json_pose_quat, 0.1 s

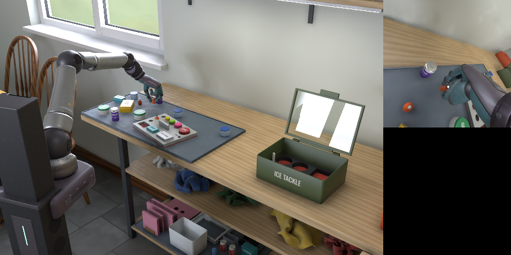R 726 -60 57, -1 0 -100, 44 -90 0, 11, tips 15 33 124, 24 59 126, 6 58 125, -9 40 61, -21 40 55. Base. Camera -1032 -972 879, 83 34 -44, 37 -93 -2
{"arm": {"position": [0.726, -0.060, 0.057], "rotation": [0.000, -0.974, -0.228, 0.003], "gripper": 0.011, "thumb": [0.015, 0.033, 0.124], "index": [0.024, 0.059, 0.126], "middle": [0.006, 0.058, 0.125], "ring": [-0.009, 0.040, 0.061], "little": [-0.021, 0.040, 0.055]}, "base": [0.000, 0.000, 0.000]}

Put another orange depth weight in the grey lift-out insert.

{"arm": {"position": [0.674, -0.109, 0.078], "rotation": [0.000, -0.986, -0.166, 0.003], "gripper": 0.000, "thumb": [0.016, 0.043, 0.121], "index": [0.023, 0.054, 0.124], "middle": [0.007, 0.055, 0.124], "ring": [-0.010, 0.040, 0.058], "little": [-0.021, 0.039, 0.053]}}
